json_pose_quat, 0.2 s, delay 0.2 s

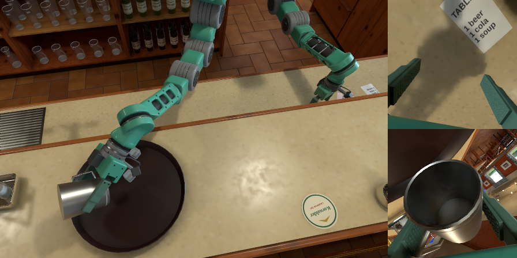R 424 -939 349, 28 -87 -40, 89 7 46, 80. L 472 59 53, 0 0 -100, 0 -100 0, 104. Base. Camera 751 -812 1029, -43 29 -86, 56 83 0
{"right": {"position": [0.424, -0.939, 0.349], "rotation": [0.510, 0.653, 0.525, -0.196], "gripper": 0.080}, "left": {"position": [0.472, 0.059, 0.053], "rotation": [0.000, -1.000, 0.000, 0.000], "gripper": 0.104}, "base": [0.000, 0.000, 0.000]}

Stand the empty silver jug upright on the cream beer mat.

{"right": {"position": [0.425, -0.936, 0.354], "rotation": [0.518, 0.795, 0.313, -0.036], "gripper": 0.070}, "left": {"position": [0.473, 0.058, 0.053]}}
